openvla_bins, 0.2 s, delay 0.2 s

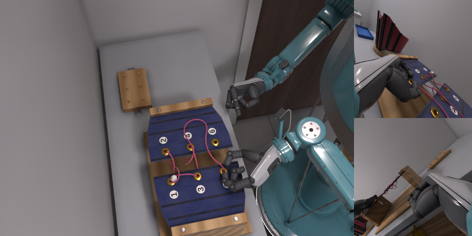R 178 -15 1013, -21 84 -50, -98 -17 13, 0, tips 21 44 80, 18 47 124, 6 44 74. L 107 123 842, -91 4 41, 19 -84 51, 7, tips 18 -31 106, 18 -62 108, 6 -43 71. Base. Camera 1674, -3 -52 -85

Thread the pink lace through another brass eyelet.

128 128 128 128 128 128 0 128 128 128 128 128 128 128 128 128 139 125 124 129 126 136 40 128 127 127 128 129 128 128 128 129 128 128 128
